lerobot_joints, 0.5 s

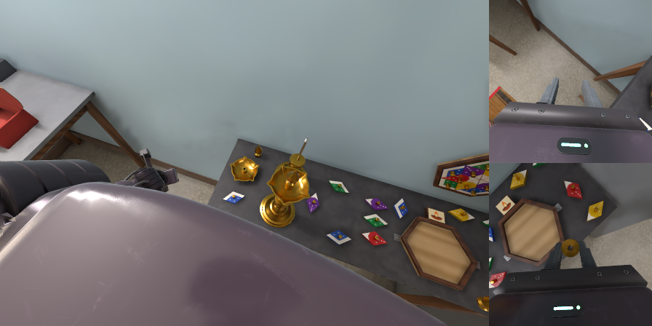R joints -6 95 -47 88 -13 -9 -58, 367 -636 157, 39 -26 -88, -55 -84 0, 31. L joints -56 36 11 119 -1 -49 -109, 272 435 120, 37 35 -86, 68 -73 0, 44. Torso joints 875. Base. Camera 110 27 818, 43 22 -87, 45 -89 0
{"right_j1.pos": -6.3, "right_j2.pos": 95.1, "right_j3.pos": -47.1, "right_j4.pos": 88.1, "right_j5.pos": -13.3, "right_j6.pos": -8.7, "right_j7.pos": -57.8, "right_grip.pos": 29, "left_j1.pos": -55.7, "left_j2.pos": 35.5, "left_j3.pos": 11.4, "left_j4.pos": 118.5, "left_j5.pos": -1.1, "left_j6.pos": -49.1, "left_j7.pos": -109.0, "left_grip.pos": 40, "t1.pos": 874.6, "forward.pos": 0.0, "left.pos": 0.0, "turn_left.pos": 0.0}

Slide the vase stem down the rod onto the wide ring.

{"right_j1.pos": -7.2, "right_j2.pos": 115.4, "right_j3.pos": -58.0, "right_j4.pos": 116.0, "right_j5.pos": -0.5, "right_j6.pos": -16.6, "right_j7.pos": -51.7, "right_grip.pos": 0, "left_j1.pos": -55.6, "left_j2.pos": 35.6, "left_j3.pos": 11.3, "left_j4.pos": 118.5, "left_j5.pos": -1.1, "left_j6.pos": -49.2, "left_j7.pos": -109.0, "left_grip.pos": 40, "t1.pos": 874.7, "forward.pos": 0.1, "left.pos": -0.1, "turn_left.pos": 0.0}
